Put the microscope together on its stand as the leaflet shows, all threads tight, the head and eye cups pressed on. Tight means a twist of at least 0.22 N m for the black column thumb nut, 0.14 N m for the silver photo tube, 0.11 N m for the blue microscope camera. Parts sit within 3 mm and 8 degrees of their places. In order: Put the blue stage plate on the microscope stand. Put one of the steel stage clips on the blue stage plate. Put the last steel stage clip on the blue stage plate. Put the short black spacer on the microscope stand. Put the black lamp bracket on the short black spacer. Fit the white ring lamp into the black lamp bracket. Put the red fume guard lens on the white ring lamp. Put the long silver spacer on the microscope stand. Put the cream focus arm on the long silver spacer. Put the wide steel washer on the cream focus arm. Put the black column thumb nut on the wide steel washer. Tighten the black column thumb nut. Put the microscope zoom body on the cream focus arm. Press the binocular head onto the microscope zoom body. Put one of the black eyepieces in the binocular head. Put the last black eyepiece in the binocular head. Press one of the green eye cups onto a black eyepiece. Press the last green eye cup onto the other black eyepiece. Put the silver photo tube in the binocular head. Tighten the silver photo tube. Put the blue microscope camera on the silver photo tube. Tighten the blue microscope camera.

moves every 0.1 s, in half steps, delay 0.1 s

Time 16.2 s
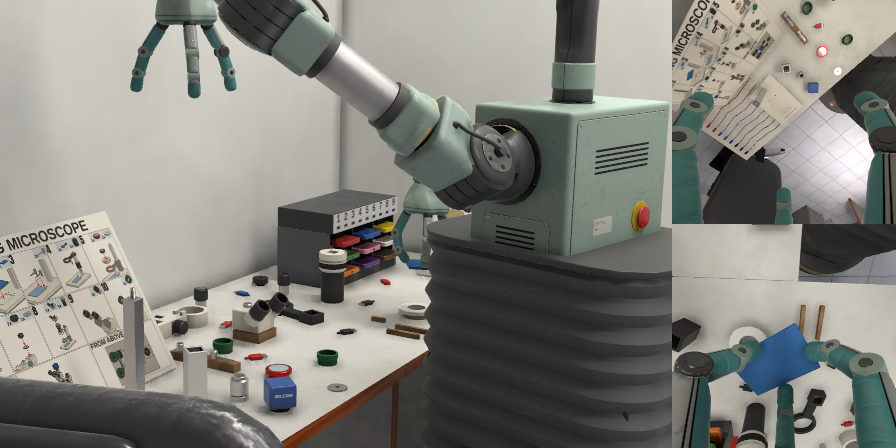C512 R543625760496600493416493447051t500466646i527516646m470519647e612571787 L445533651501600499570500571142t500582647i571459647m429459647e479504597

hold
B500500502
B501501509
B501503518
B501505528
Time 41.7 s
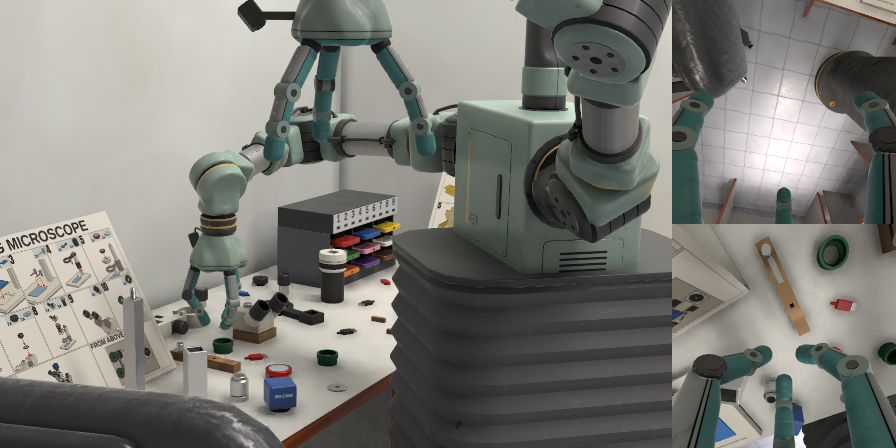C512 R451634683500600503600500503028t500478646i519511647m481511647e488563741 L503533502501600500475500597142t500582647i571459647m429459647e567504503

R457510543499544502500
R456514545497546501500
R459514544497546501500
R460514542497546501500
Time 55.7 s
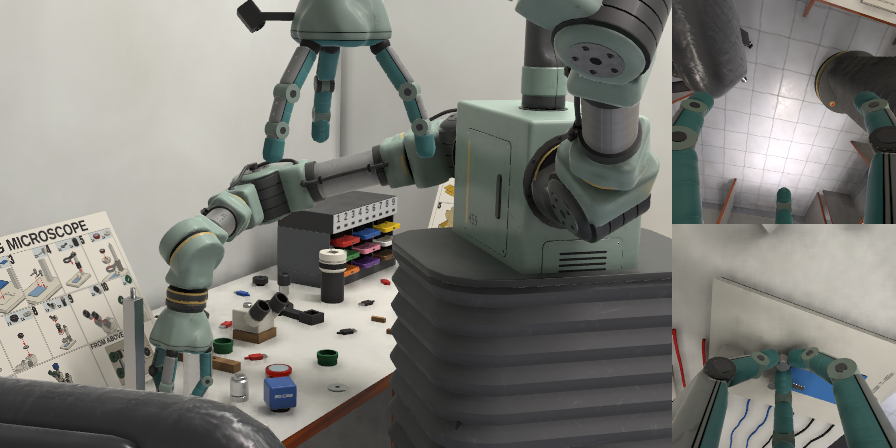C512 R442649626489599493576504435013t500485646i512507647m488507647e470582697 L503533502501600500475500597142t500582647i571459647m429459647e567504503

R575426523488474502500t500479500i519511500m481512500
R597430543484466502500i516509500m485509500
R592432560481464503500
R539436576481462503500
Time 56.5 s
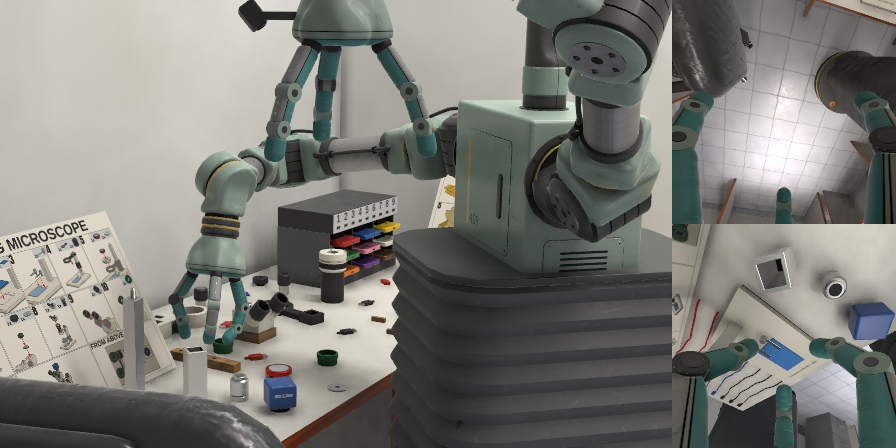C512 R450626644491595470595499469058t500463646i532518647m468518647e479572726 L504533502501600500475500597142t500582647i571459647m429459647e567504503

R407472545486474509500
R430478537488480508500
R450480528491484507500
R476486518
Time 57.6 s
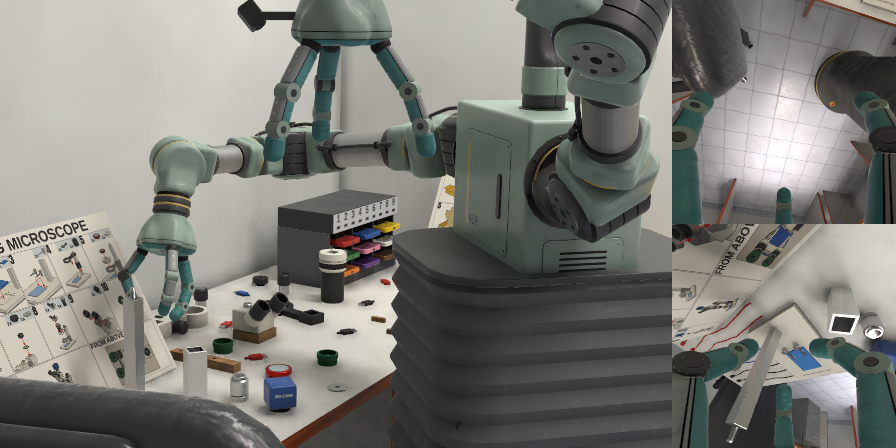C512 R432621653492591459599503487058t500463646i532518647m468518647e482569731 L503533502501600500475500597142t500582647i571459647m429459647e567504503

hold
hold
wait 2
B499499495
B497498487
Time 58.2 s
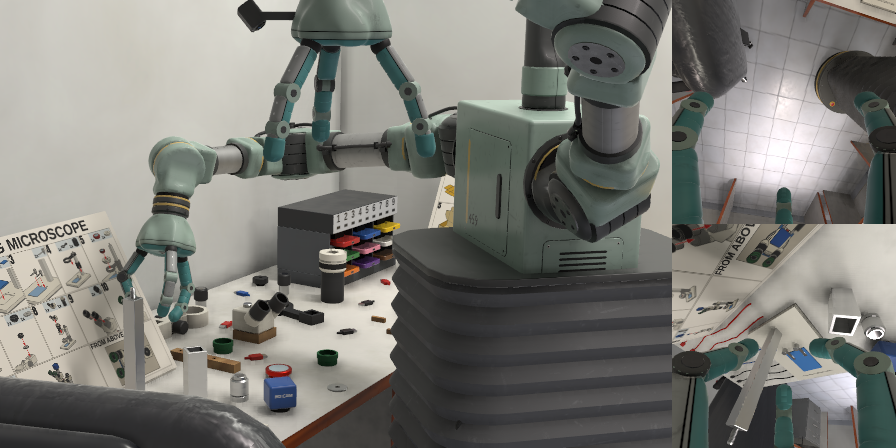C512 R432621653492591460599503487058t500463646i532518647m468518647e482570731 L503533502501600500475500597142t500582647i571459647m429459647e567504503

B495497477
B494496467
B492494457
B490493449
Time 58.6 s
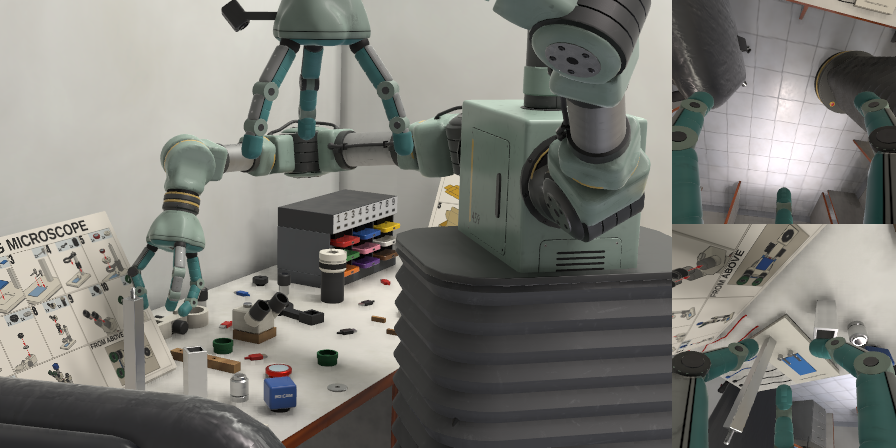C512 R435621663490591460598503481058t500463646i532518647m468518647e489570738 L497533508501600500481500598142t500582647i571459647m429459647e561504506

B488492441
B487491434
B485490428
B484490423
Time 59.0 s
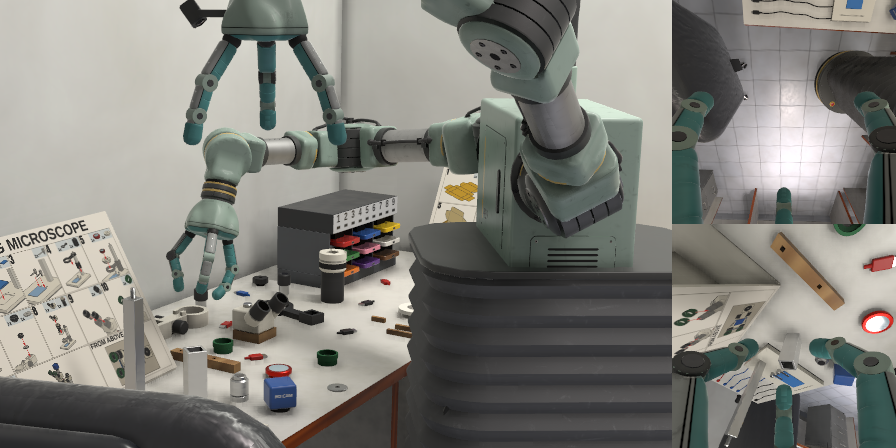C512 R446621691483591462594503465058t500463646i532518647m468518647e512570756 L482533528501600500497500600142t500582647i571459647m429459647e545504515

B484489419
B483489416
B483489415
B483489415
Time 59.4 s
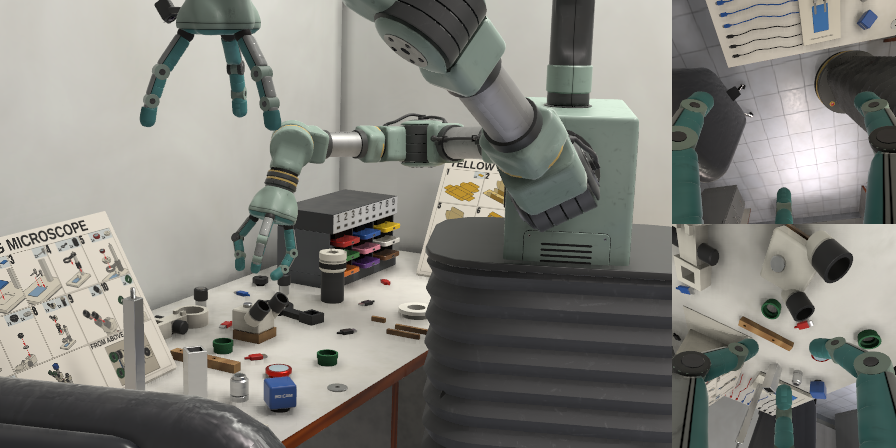C512 R469621726475591467583503445058t500463646i532518647m468518647e548570774 L467533559501600499520500598142t500582647i571459647m429459647e525504532

R503496497 B483489416
L503498499 B483489418
B484490421
B485490425
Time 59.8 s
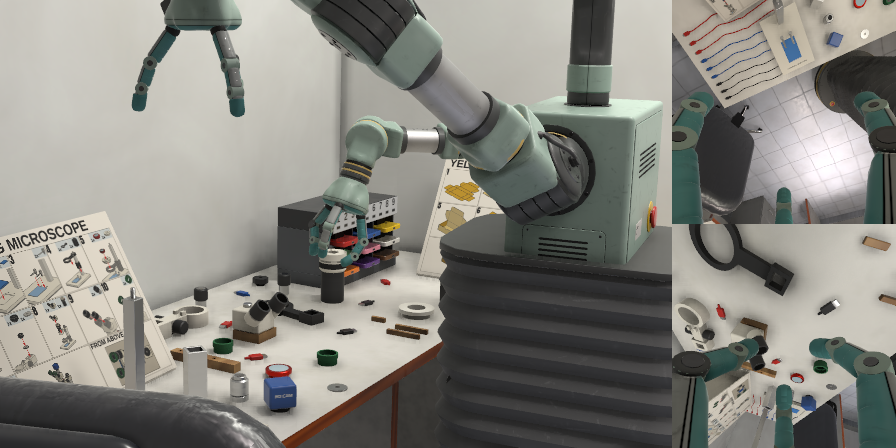C512 R501621756468591474567503426058t500463646i532518647m468518647e590570783 L459533594501600499543500590142t500582647i571459647m429459647e509504554

B486491431
B487492438
B489493446
B491494453
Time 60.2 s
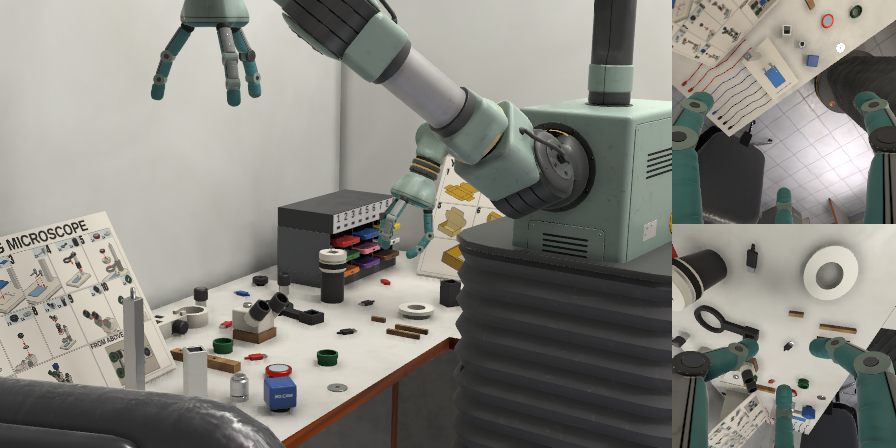C512 R533621774463591481551503414058t500463646i532518647m468518647e625570783 L459533625501600499560501580142t500582647i571459647m429459647e499504575

B493495462
B495496472
B497497483
B498499492
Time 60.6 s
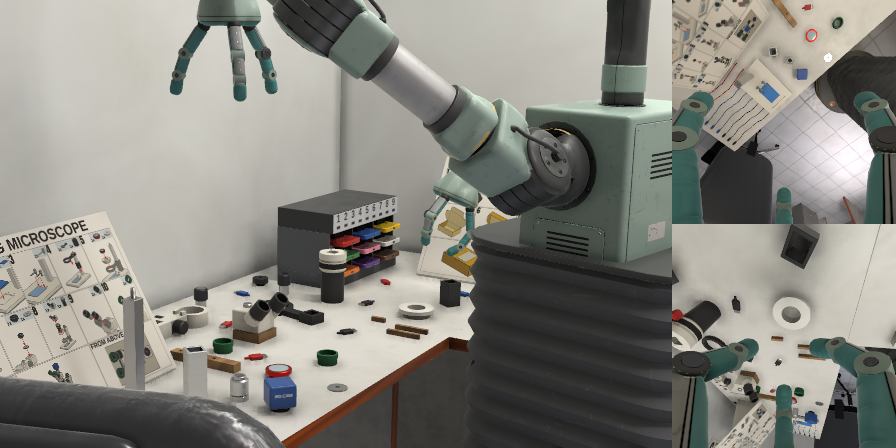C512 R552621781461591485541503409058t500463646i532518647m468518647e645570780 L462533641500600499569501572142t500582647i571459647m429459647e496504588

hold
hold
hold
hold
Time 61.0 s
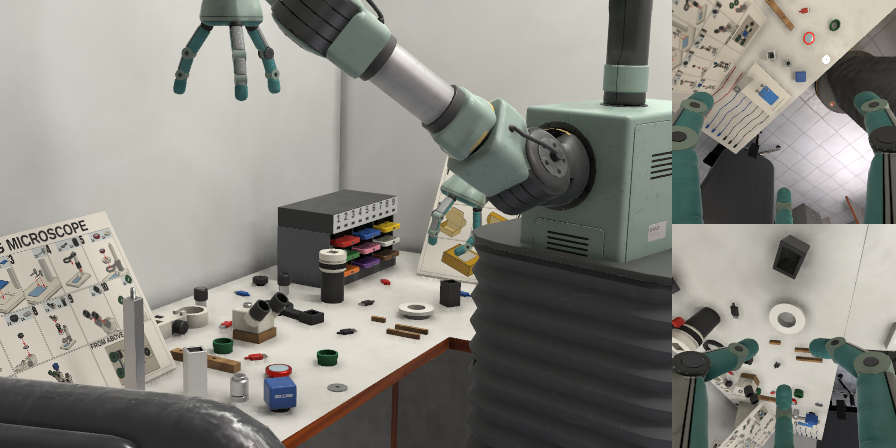C512 R554621782461591486540503408058t500463646i532518647m468518647e647570780 L462533643501600499570500571142t500582647i571459647m429459647e496504589

hold
R516506515502490507500
R531514531501482513500
R544520547503474520500
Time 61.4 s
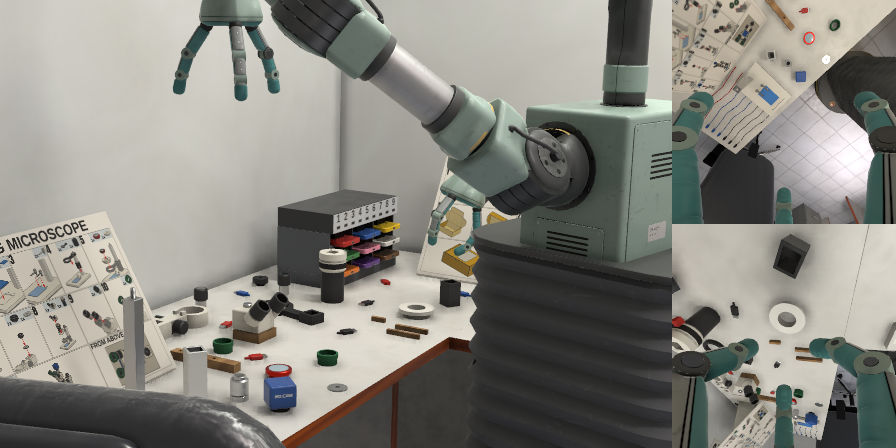C512 R555621782461591486541503409058t500463646i532518647m468518647e648570779 L462533643501600499570500571142t500582647i571459647m429459647e496504589

R550520554504470523500
R552520555505468526500
R552522555505468526500
R550526554505468526500
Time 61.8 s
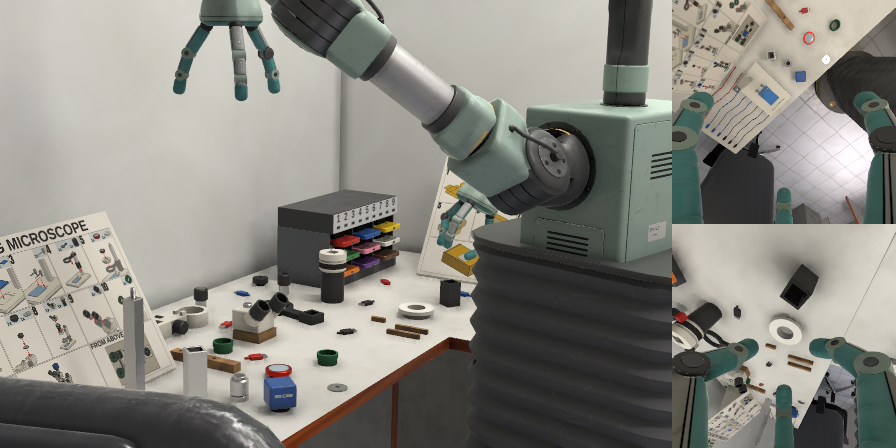C512 R562625791452585479556511418058t500463646i532518647m468518647e657573778 L462533643501600499570500571142t500582647i571459647m429459647e496504589

R550528554507470526500
R543534549509472527500
R534538544509474525500
R518542526506478522500
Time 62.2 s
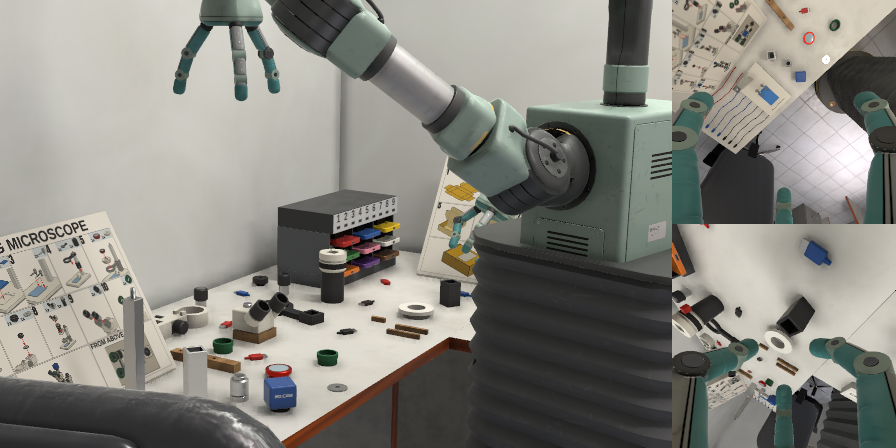C512 R571630801443578472567524430058t500463646i532518647m468518647e661577776 L462533643501600499570500571142t500582647i571459647m429459647e496504589

R502538512506482517500
R494526500
hold
R500498496502498501500
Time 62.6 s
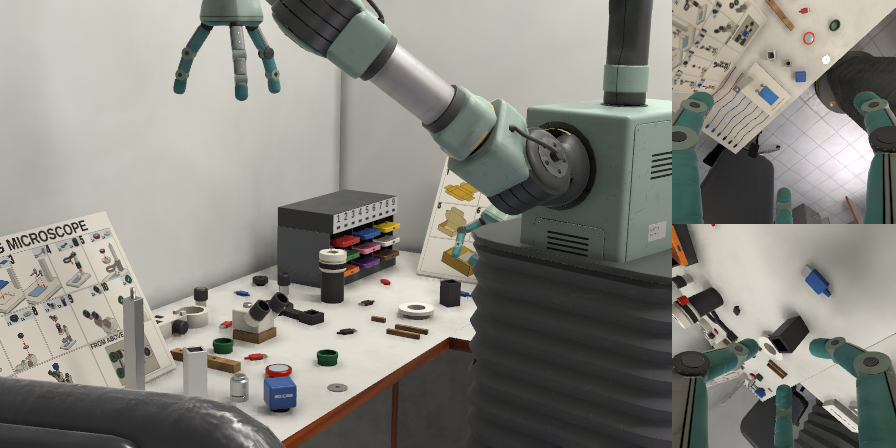C512 R572638805438572468572534439058t500463646i532518647m468518647e659582776 L462533643501600499570500571142t500582647i571459647m429459647e496504589

R501496496
hold
hold
R484518487500494500500
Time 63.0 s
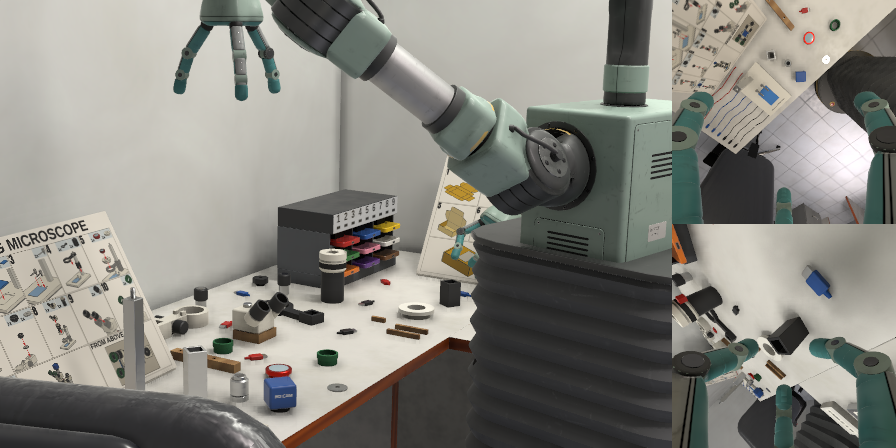C512 R572638805438572468572535440058t500463646i532518647m468518647e659582776 L462533643500600499570500571142t500582647i571459647m429459647e496504589

R466536476500490500500
R457550468500490500500
R459546473500494500500t500503500i497499500m503499500
R468538477t500503499i496498499m505497499
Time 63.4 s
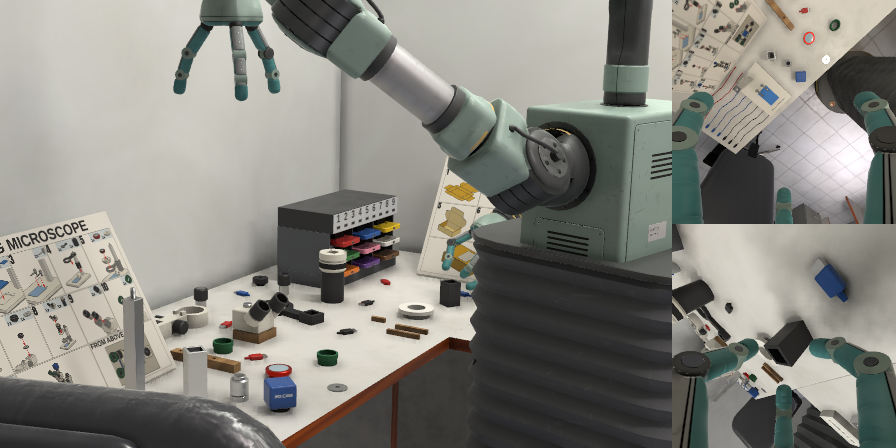C512 R566644801440572465575535443058t500463646i532518647m468518647e654585776 L462533643501600499570500571142t500582647i571459647m429459647e496504589

R477528482t500503500i497499500m503498500
R487514489t500504500i496498500m504498500
R495504496m504498500
Rt500504500i496498500m504498500
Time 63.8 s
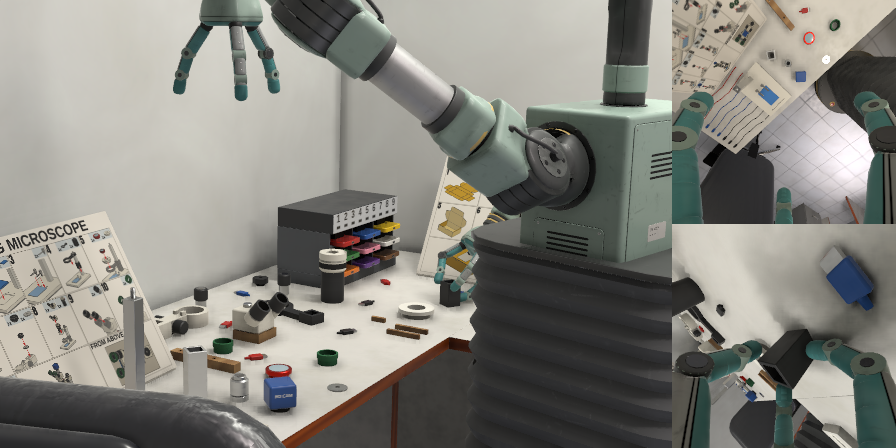C512 R562649798440572464575535444049t500468646i528517646m472516647e649589775 L462533643501600499570500571142t500582647i571459647m429459647e496504589

Rt500504500i496497500m504497500
Rt500504500m504497500
Rt500504500i496497500m504497500
Rt500504500i496498500m504498500
